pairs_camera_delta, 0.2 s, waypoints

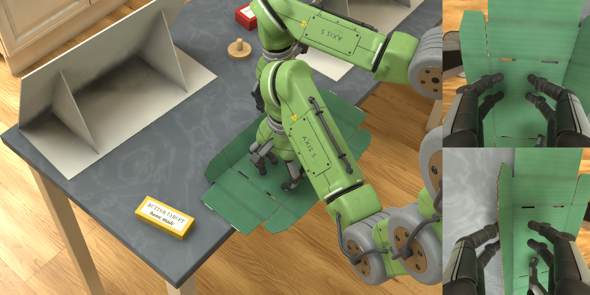R 131 -75 1296, 13 69 71, 75 40 -53, 40, tips 19 -29 147, 18 28 147, -18 28 147, -18 -29 147. L 116 48 1229, 2 62 79, -76 -51 41, 39, tips 18 26 146, 18 -29 147, -18 -30 147, -18 25 145. Base. Camera 1008, -3 -63 -78

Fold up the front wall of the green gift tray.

R: position x=+10 y=+3 z=-10 rotation rx=+0.0 ry=+0.0 rz=+0.0 grip=-3 thumb thumb_x=+0 thumb_y=+3 thumb_z=-1 index index_x=+0 index_y=+0 index_z=+0 middle middle_x=+0 middle_y=+0 middle_z=+0 ring ring_x=+0 ring_y=+2 ring_z=+0 | L: position x=+2 y=+9 z=+7 rotation rx=-0.7 ry=+0.2 rz=-0.5 grip=+5 thumb thumb_x=+0 thumb_y=+5 thumb_z=+2 index index_x=+0 index_y=-1 index_z=+1 middle middle_x=+0 middle_y=+1 middle_z=+1 ring ring_x=+0 ring_y=+8 ring_z=+3 | base forward=+0 left=+0 turn_left=+0.0
